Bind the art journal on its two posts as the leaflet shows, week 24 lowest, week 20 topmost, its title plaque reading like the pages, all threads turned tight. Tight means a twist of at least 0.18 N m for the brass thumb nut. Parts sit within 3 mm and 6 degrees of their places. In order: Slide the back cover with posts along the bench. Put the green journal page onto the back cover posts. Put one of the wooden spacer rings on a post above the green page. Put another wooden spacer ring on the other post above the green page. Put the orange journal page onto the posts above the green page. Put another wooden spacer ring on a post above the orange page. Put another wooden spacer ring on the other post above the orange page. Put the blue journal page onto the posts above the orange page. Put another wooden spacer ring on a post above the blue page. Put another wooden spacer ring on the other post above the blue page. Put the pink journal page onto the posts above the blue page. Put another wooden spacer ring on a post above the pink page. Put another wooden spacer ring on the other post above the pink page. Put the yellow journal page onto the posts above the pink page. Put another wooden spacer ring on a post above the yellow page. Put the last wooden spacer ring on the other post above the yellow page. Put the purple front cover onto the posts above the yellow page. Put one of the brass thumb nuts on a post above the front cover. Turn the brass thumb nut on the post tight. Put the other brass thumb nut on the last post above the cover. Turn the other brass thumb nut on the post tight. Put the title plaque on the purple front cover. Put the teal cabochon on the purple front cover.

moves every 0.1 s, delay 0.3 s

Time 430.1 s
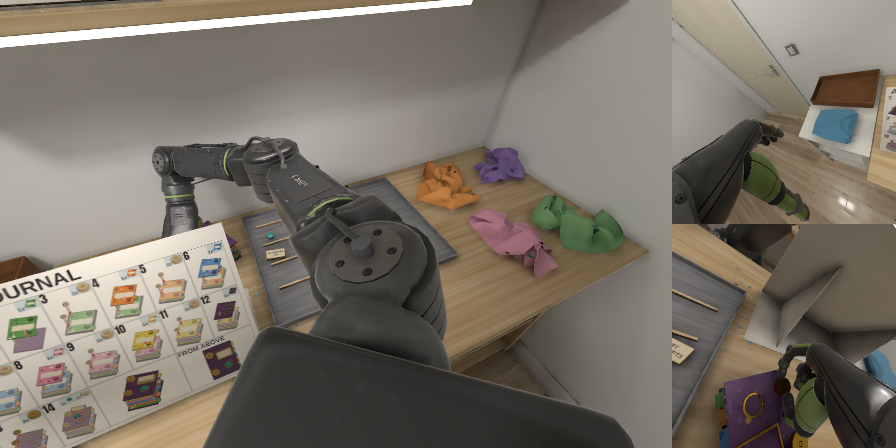C545 R418639365499600506514506401006t508533607i527563610m506545569r490542562l478540556e475570354 L371523207499600500597501474096t515512623i521394624m504394625r487393622l472396602e422516141 E425545

Rt507504497
Rt504504497
Rt503501498i500497498
Rt502497499i499503499
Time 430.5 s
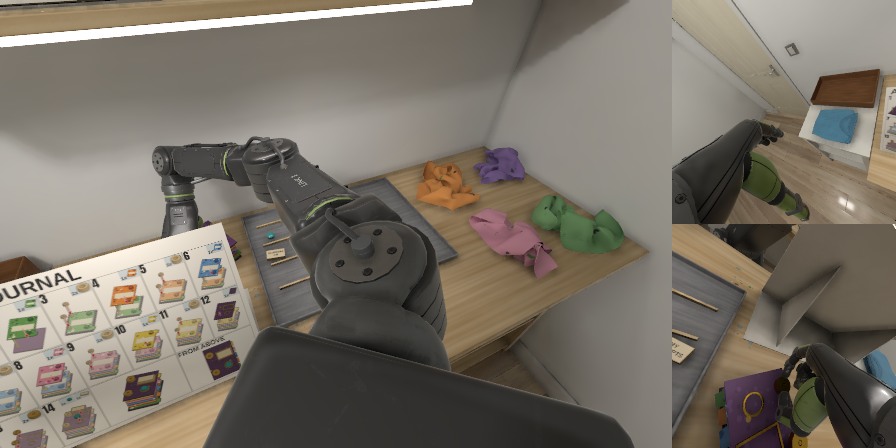C545 R418639365499600506514506401010t514531607i519566609m506545569r490542562l478540556e475570353 L371523207500600500597500474096t515512623i521394624m504394625r487393622l472396602e422516141 E425545

Rt502496500i499504500
hold
hold
hold
